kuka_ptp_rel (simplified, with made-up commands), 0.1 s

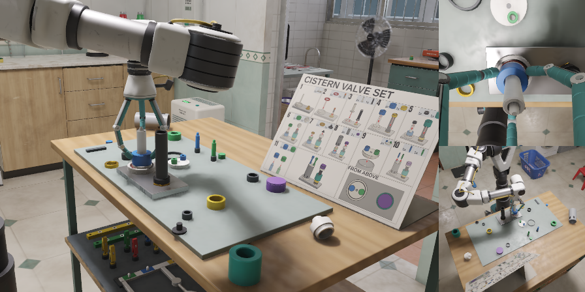R joints 75 50 -80 121 -101 93 17, 384 -138 874, 0 -1 -100, -61 -80 1, 49, tips 0 -29 199, 28 16 199, -27 16 199. Torso joints 344. Base. Camera -204 -1025 1240, 66 68 -31, 72 -69 3

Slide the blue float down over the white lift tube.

PTP_REL {A1 0.88, A2 -0.06, A3 0.68, A4 0.27, A5 1.19, A6 0.93, A7 0.27}
GRIP(65.0)
SET_thumb({thumb_x 0.0, thumb_y -5.0, thumb_z -0.3})
SET_index({index_x 3.2, index_y 1.9, index_z 0.1})
SET_middle({middle_x -3.2, middle_y 1.9, middle_z 0.1})
